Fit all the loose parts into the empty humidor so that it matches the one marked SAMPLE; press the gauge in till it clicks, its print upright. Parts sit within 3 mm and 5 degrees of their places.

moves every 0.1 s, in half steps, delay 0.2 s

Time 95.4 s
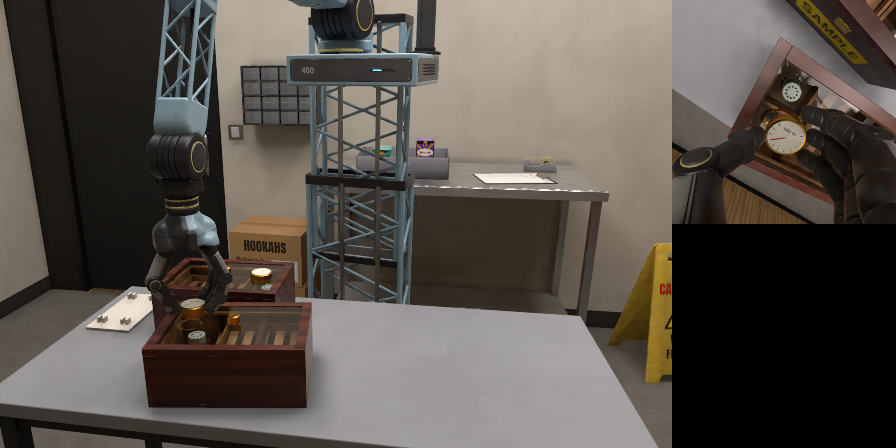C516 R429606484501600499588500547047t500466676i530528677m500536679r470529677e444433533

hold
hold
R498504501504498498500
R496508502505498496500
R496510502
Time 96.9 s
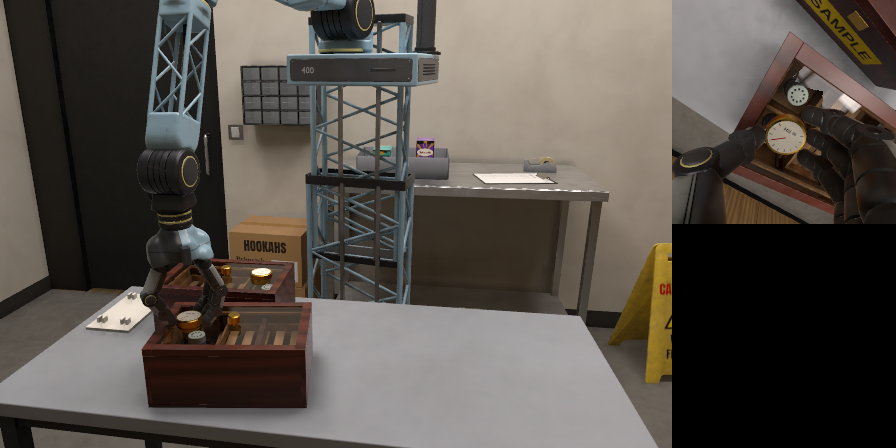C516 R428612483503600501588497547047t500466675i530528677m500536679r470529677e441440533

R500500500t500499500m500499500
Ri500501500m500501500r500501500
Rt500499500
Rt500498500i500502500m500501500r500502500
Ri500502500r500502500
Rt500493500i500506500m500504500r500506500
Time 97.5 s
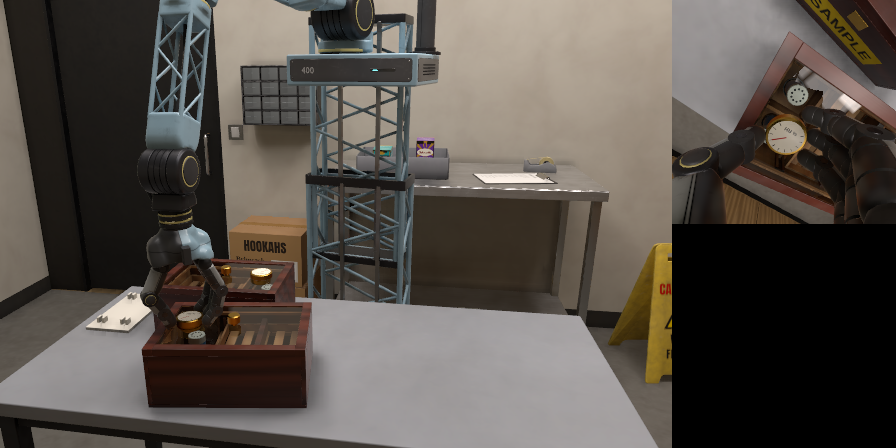C516 R428612483503600501588497548049t500466675i530529677m500538679r470529677e441440533

Rt500490500i500509500m500506499r500509500
Rt500488501i500509501m500503500r500509501
Rt500487501
R496498500t500488501m500498499
R493492499t500487501m500498499
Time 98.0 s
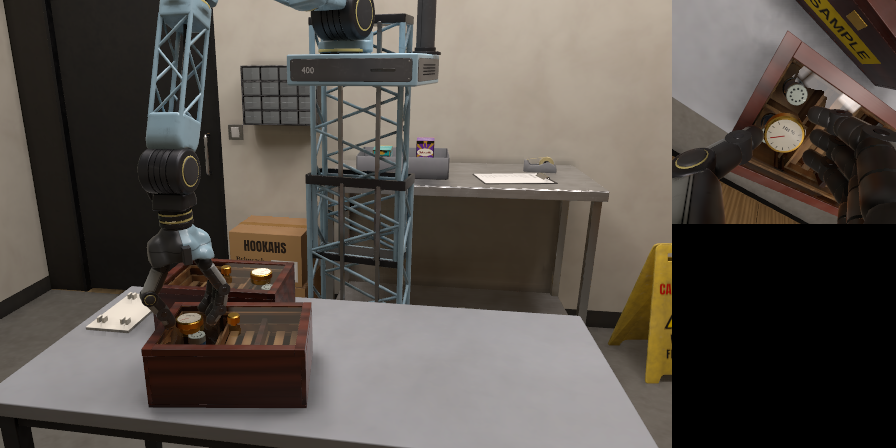C516 R428612483503600501588497548057t500463675i530537677m500543678r470537678e441440534

R489486496t500487502
R483484490499500503500t500499501
R473486484t500505500
R469494479499500503500t500507500
R468502482499500503500
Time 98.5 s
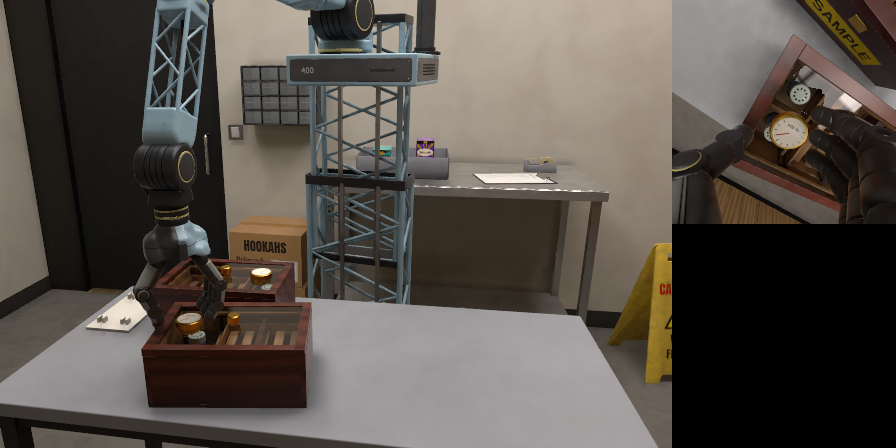C516 R426609482502600500588498548067t500450676i530540678m500541678r470540678e440438534

R479508487
R492512493498500501500
R498518496
R498524496
R499526498m500498501
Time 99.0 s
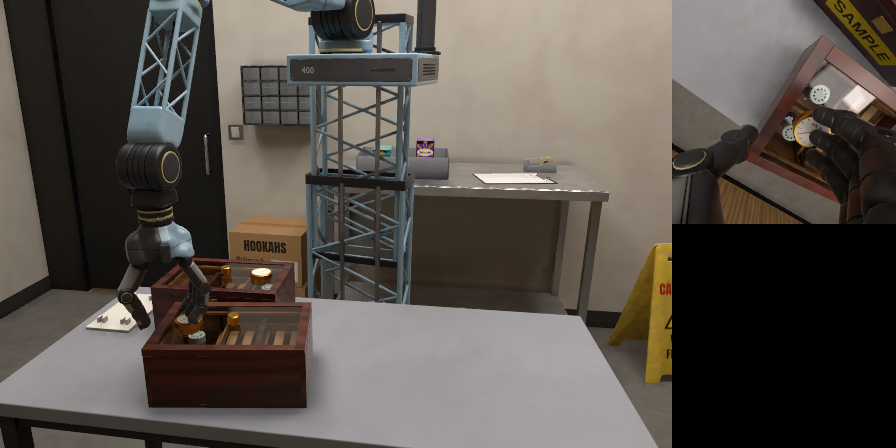C516 R420609479501600500588499548062t500457676i530542678m500542678r470541678e438441535

R499528498
Ri500497501
Rm500497502
hold
Ri500496502
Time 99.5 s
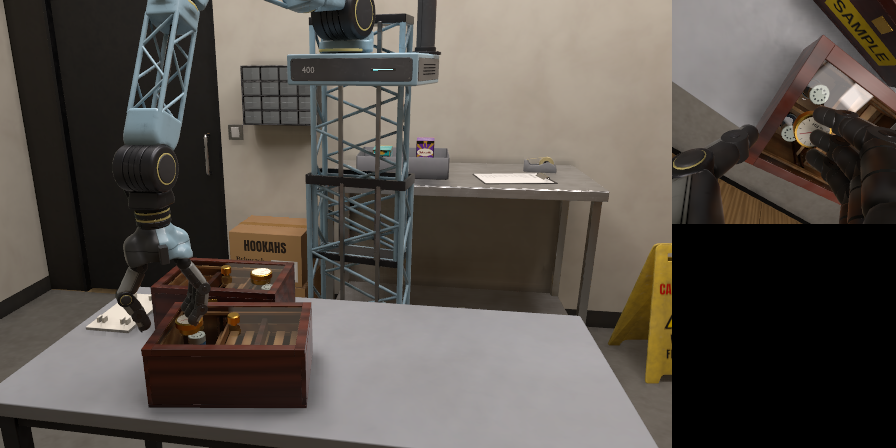C516 R420609479503600501588497548062t500457676i530542677m500542677r470541678e437443535

Rm500496502
R499518498
R501506497i500495501
R501484497m500496501
R501458497m500495501
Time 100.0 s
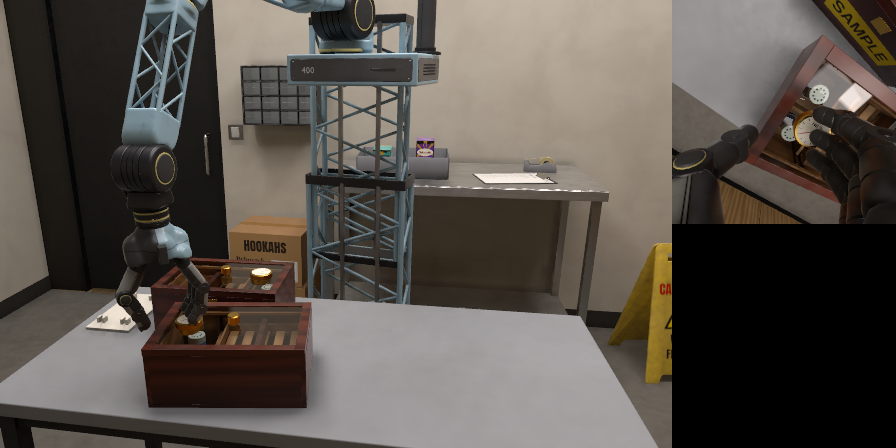C516 R420609479503600502588496548062t500457676i530542679m500542679r470540678e436443536

R500432500i500500499m500499500
R499422503i500502499m500502499e518430510
R499434503e516440511
R502452499i500502500e507460510
R502476499
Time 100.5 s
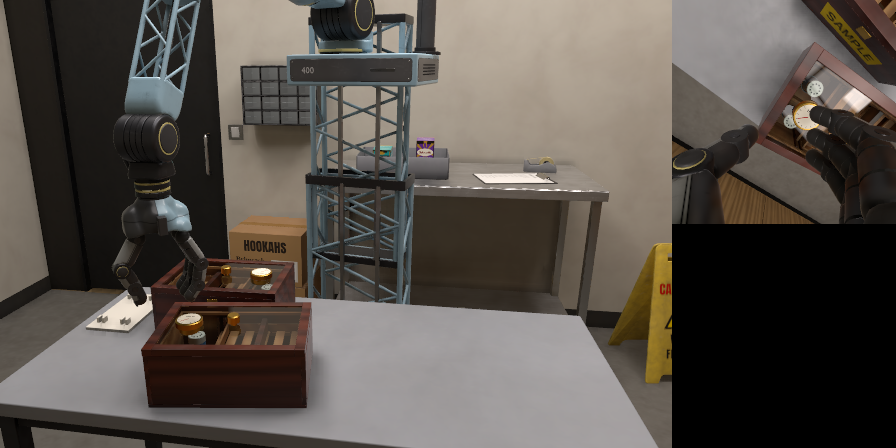C516 R419595478500600499588500548059t500457676i530539678m500539679r470540678e439430537

R500492500
hold
hold
hold
hold
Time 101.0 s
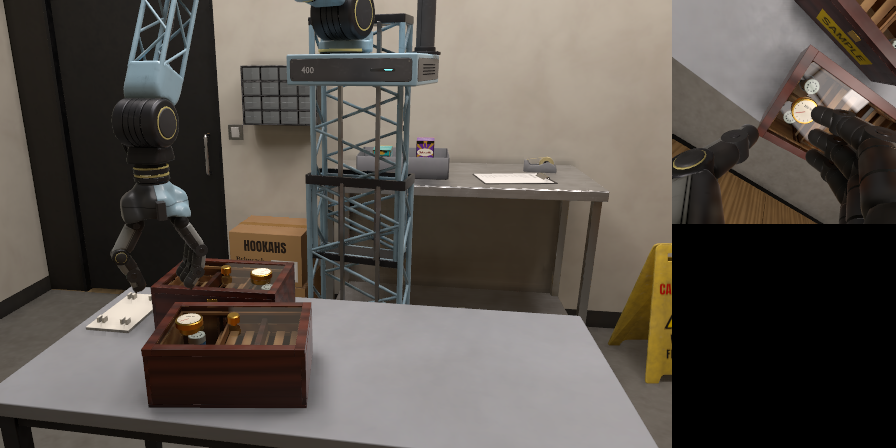C516 R420590478500600499588500548060t500457676i530540678m500540678r470540678e440424539

hold
hold
hold
hold
hold
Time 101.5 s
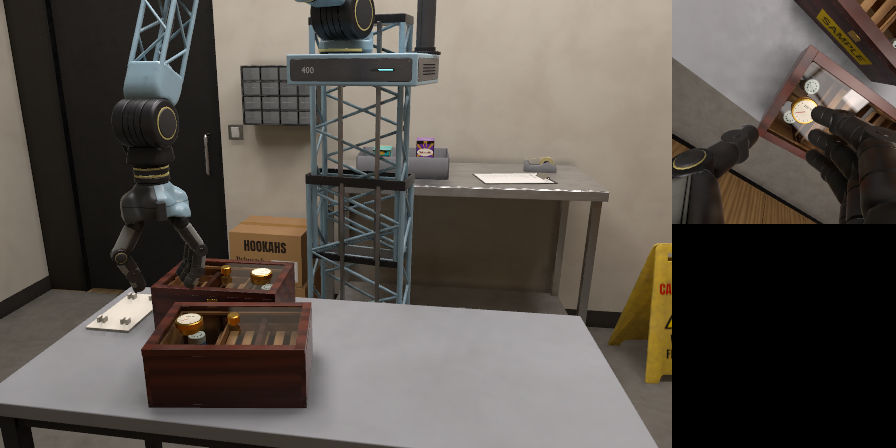C516 R420590478500600499588500548060t500457676i530540678m500540678r470540678e440424539

hold
hold
hold
hold
hold
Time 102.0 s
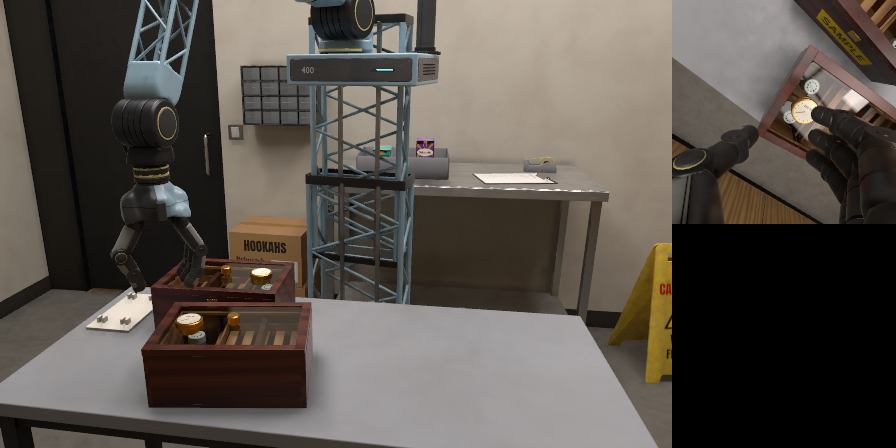C516 R420590478500600499588500548060t500457676i530540678m500540678r470540678e440424539

done
